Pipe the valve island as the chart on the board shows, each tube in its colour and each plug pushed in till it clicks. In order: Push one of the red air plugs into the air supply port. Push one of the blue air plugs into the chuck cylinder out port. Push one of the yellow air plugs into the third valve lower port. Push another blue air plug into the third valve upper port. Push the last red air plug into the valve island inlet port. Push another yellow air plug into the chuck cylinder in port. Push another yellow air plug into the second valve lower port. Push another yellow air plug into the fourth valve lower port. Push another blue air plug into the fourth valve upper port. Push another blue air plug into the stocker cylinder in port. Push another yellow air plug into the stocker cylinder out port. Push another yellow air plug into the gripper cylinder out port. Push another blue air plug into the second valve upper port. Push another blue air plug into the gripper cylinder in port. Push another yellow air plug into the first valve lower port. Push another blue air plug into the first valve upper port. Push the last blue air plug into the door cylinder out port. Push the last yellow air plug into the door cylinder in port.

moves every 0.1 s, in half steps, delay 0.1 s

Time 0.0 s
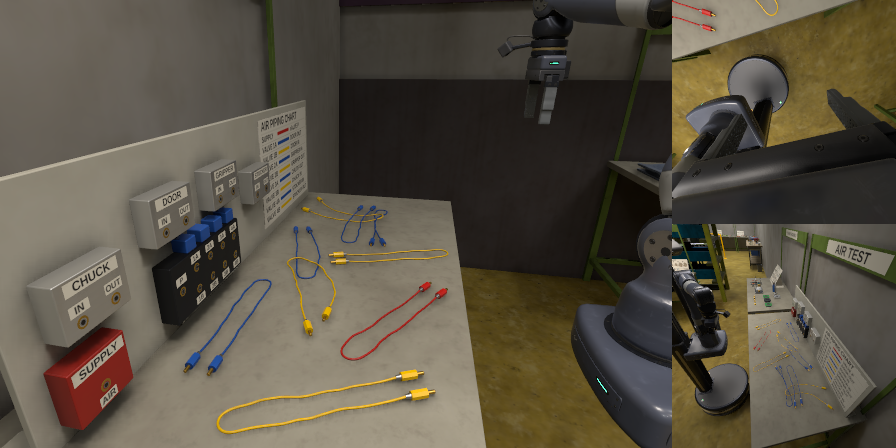C522 R610528481500600501517499599110e636474402

hold
B505501499
B517504497
B533507494
B545509491
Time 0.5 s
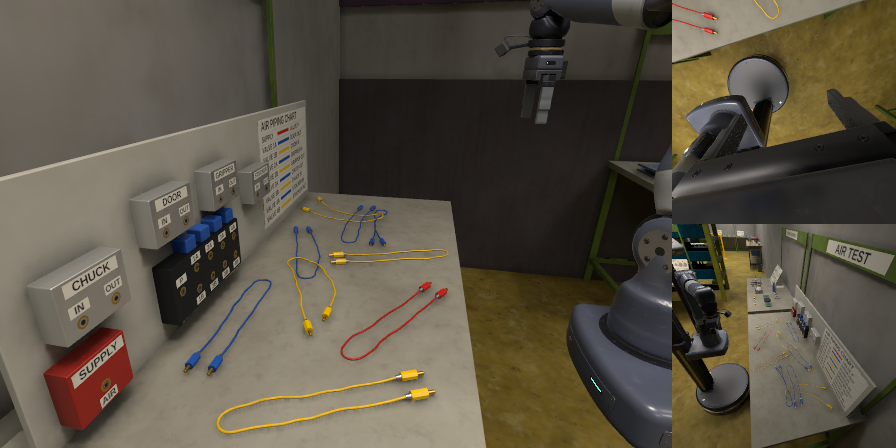C522 R602527481500600501518499598110e629474401

B551510490
B551510491
B545509492
B532507494
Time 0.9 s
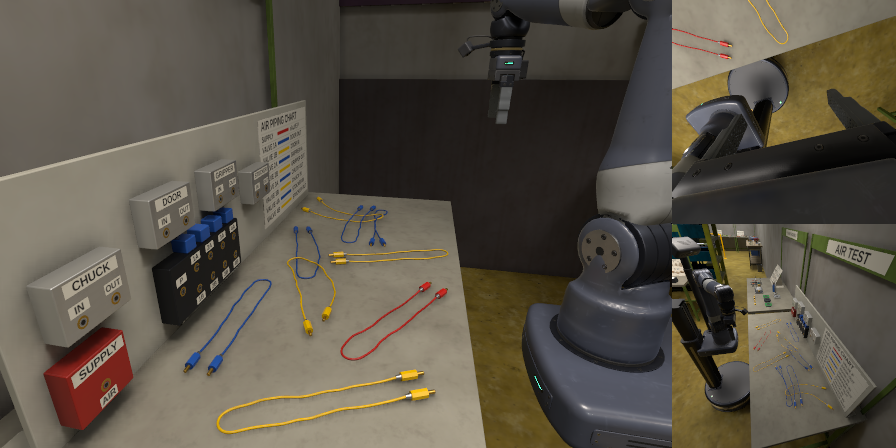C522 R584528482501600501520499598110e607474401

B517504496
hold
hold
hold
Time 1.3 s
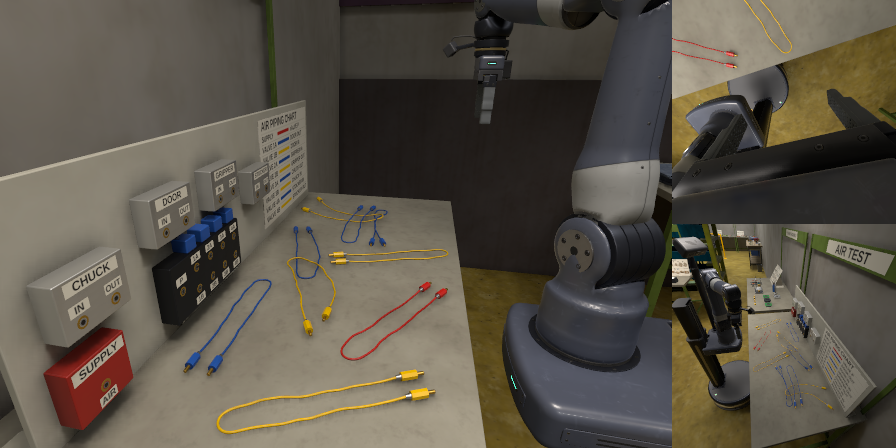C522 R581528482500600501521499598110e603474401

hold
hold
hold
R491492489501518504460
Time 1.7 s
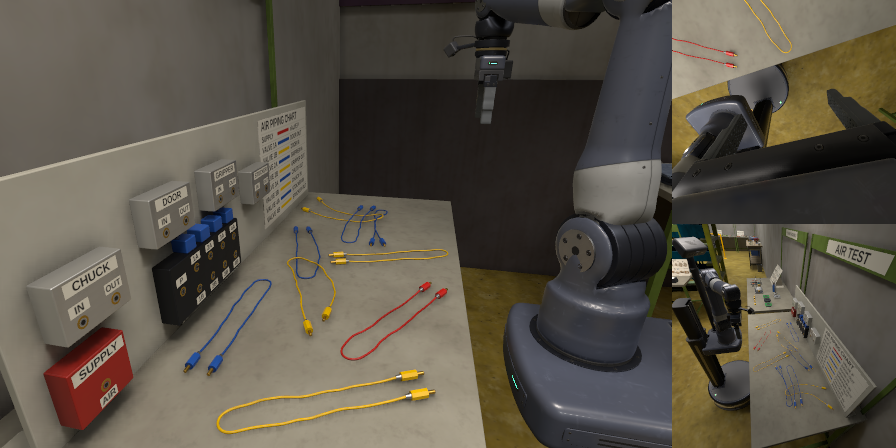C522 R581528482500600501521499598110e603474401

R478488476503538509460
R468508462506558513460
R459538453510574516460
R454566447511582516460
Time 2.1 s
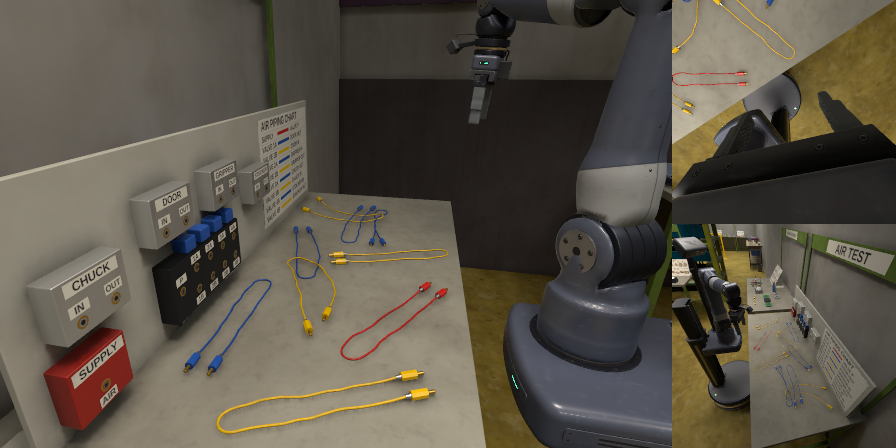C522 R574530475493599507558499581080e606474392

R455586445514582515460
R456598448517580512460
R459600451518576508500
R462594456517570506500
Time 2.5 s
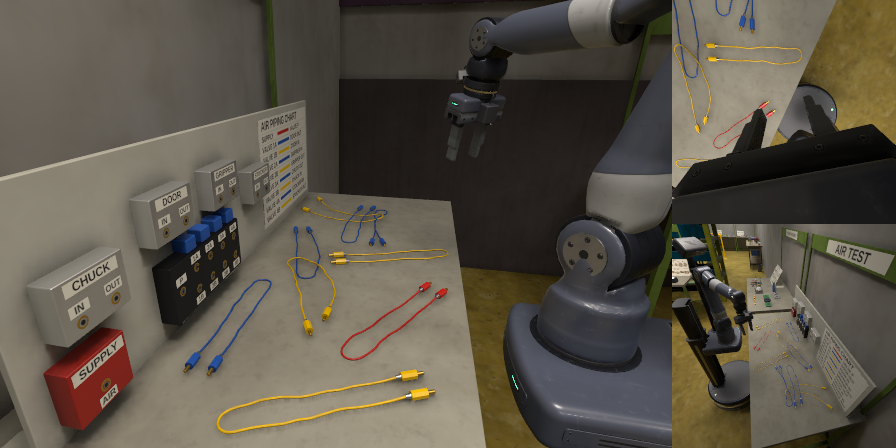C522 R564553462494596526596498528039e614475381

R465590459515564505500
R467588460516562503500
R468586462515562501500
R466590462515562499500
